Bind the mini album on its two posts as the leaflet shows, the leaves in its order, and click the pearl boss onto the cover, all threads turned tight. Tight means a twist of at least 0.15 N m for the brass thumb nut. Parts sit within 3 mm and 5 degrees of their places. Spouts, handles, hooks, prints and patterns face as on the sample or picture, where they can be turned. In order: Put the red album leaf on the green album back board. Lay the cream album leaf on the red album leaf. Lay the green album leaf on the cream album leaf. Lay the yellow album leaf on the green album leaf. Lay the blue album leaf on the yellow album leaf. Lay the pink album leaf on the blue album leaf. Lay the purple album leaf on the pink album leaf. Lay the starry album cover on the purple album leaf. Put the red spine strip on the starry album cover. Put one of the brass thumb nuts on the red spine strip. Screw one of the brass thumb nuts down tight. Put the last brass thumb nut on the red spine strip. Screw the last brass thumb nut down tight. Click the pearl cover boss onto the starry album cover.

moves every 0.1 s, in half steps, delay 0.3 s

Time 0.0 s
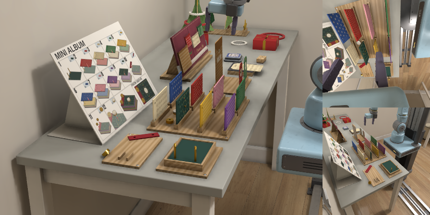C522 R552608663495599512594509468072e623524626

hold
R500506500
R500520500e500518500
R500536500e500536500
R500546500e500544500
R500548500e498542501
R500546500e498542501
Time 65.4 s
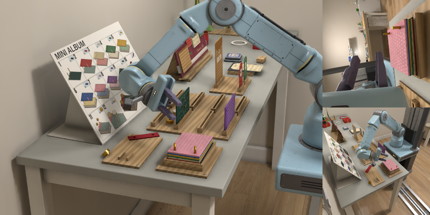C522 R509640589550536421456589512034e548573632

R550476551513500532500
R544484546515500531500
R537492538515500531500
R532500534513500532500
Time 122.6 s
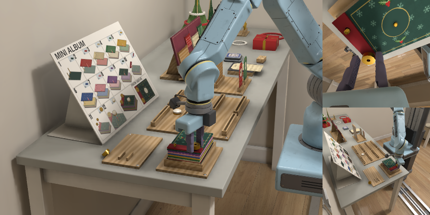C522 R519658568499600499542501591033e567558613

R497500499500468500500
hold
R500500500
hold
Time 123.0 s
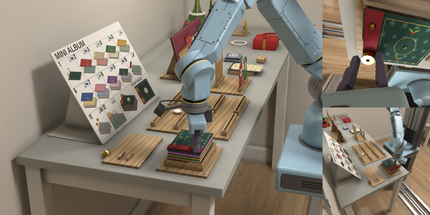C522 R517658569500600500487500599033e563559617

R500500500500500500486
R502500496
R503500493500504500500
R504500495500524500500
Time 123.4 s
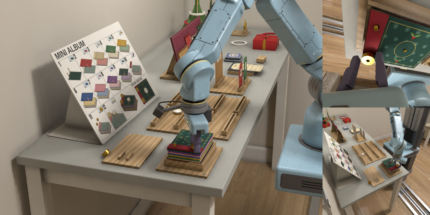C522 R517658569500600499486501599026e563560617

R505500497500546500500
R508500497502574499494
R509500496502596499500
R511500495500606500500
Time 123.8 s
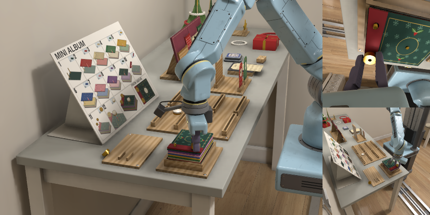C522 R518658568499600500511500599023e564559615

R510500494500608500500
R508500490502606499500
R507500488502606499500
R504502488500606500500
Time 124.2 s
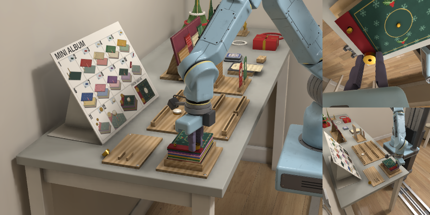C522 R520658567500600500579501561023e569557609

R501502487500608500500e518498462
R500502488500606500500
R499502487500606500500
R495502489501606497500
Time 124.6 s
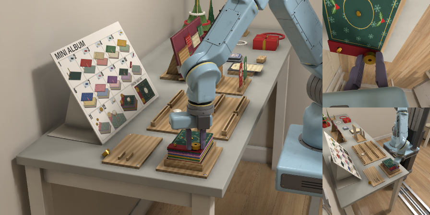C522 R521658565499600500600501494023e573556602

R494502490501606497500
R492502491500608500500
R491502494500608500500
R491502494499606498500
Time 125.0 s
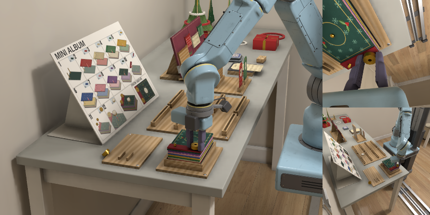C522 R519658563500600500565500424023e575557596

R491502496499606498500
R490502499499608498500e512510464
R491502501499606498500
R492502503500606500500
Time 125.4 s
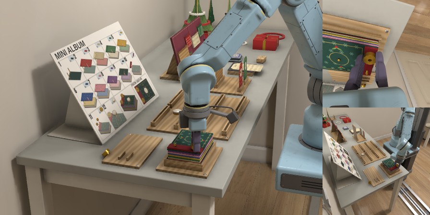C522 R517658562499600500478500403023e577558589

R493502504500608500500
R494502506499608498500
R497502507499606498500
R498502508499606498500
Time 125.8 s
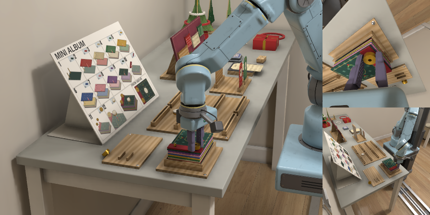C522 R515658564499600500419499441023e580560582

R501504509501606497500
R503504508501608497500
R504504507500608500500
R508504505500608500500e525522453
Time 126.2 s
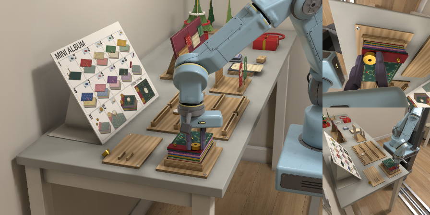C522 R515658566500600500404500528023e583563575

R509504504500608500500e524528449
R511504502500608500500
R510504501499604498500
R509504499499584498500
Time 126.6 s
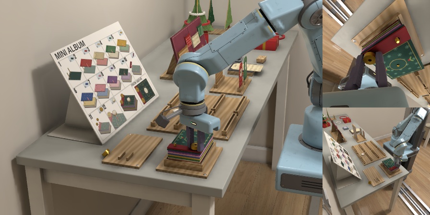C522 R516658568499600500455500589023e588567566

R508504497500560500500
R505504497500532500500
hold
R501504497499500498500
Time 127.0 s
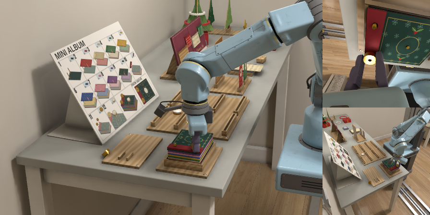C522 R518658568499600500510500599023e592572558

hold
hold
R501504497500500500510
R502504499500496500500
R498502501499476498500
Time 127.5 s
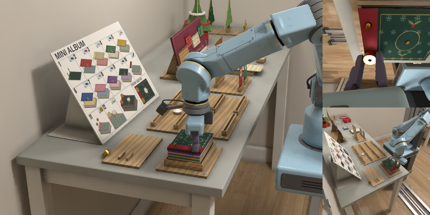C522 R518658568499600500512500599023e592573557

R494502502499452498500
R490502499500422500500
R489500498500402500500
R487500494500396500500
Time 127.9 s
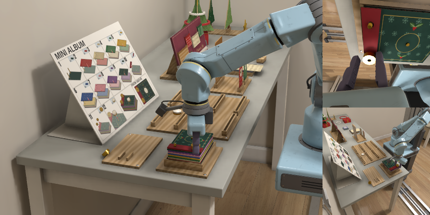C522 R517658569500600500486500599033e591571560

R487500491500394500500
R491500489500392500500
R494500490498394501500
R496500486498394501500
